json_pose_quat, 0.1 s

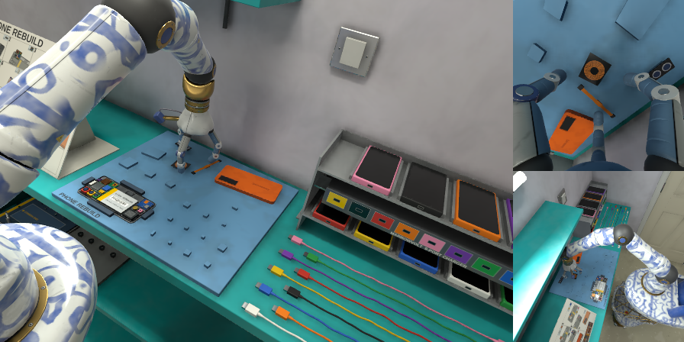R 614 56 843, 0 0 -100, 99 13 0, 89, tips 0 -60 147, 43 25 147, -42 24 147. Base. Camera -34 -390 1375, 76 30 -57, 47 -87 17
{"arm": {"position": [0.614, 0.056, 0.843], "rotation": [0.001, -0.660, -0.751, -0.002], "gripper": 0.089, "thumb": [0.000, -0.060, 0.147], "index": [0.043, 0.025, 0.147], "middle": [-0.042, 0.024, 0.147]}, "base": [0.000, 0.000, 0.000]}

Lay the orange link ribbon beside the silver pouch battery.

{"arm": {"position": [0.619, 0.049, 0.840], "rotation": [0.001, -0.647, -0.763, -0.002], "gripper": 0.069, "thumb": [0.000, -0.050, 0.147], "index": [0.033, 0.019, 0.139], "middle": [-0.032, 0.018, 0.138]}}
